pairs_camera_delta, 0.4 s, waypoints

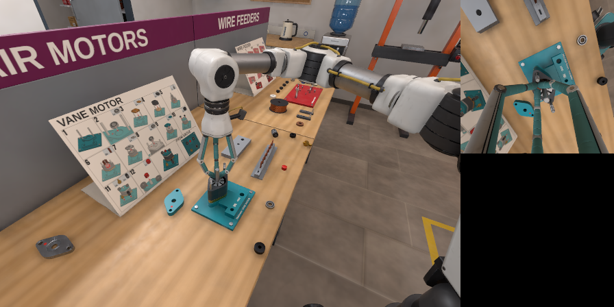R -40 58 635, -4 81 59, 12 59 -80, 2, tips 0 -5 199, 7 4 199, -7 4 199. Base. Camera 1377, 4 -79 -61

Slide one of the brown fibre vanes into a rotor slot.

position x=+1 y=+0 z=+0 grip=+11 thumb thumb_x=+0 thumb_y=-8 thumb_z=+0 index index_x=+6 index_y=+4 index_z=+0 middle middle_x=-6 middle_y=+3 middle_z=+0 | base forward=+0 left=+0 turn_left=+0.0
